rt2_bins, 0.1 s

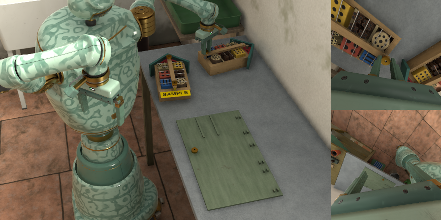R 440 -261 456, -1 0 -100, -96 -26 1, 110. L 121 578 103, 0 0 -100, -2 -100 0, 25. Base. Camera 1196 -760 1262, -53 52 -67, 71 70 -2

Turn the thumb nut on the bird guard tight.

0 128 128 128 128 128 128 0 128 128 128 128 128 129 168 128 128 128
